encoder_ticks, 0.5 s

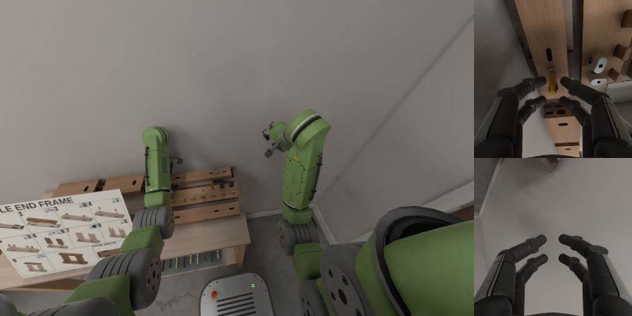R joints 5 -9 62 104 121 147 78, 540 -237 1176, 70 -6 -71, 58 63 52, 18, tips 18 -17 146, 18 17 146, -18 17 147, -18 -17 147. L joints 1 32 13 70 110 145 104, 621 257 941, 5 20 -98, -98 20 -1, 21, tips 19 19 146, 18 -18 147, -18 -19 146, -18 19 146. Torso joints 741. Base. Camera 111 -14 1585, 65 -11 -75, -17 -98 0
2104,1948,2749,3236,3419,3723,2932,18,18,-17,146,18,17,146,-18,17,147,-18,-17,147,2060,2415,2195,2842,3297,3699,3237,21,19,19,146,18,-18,147,-18,-19,146,-18,19,146,741,0,0,2048

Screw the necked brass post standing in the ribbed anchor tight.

2104,1947,2749,3236,3419,3724,2932,18,18,-17,147,18,17,147,-18,17,147,-18,-17,147,2059,2444,2180,2811,3243,3757,3388,21,19,19,145,18,-18,146,-18,-18,147,-18,18,147,741,0,0,2048
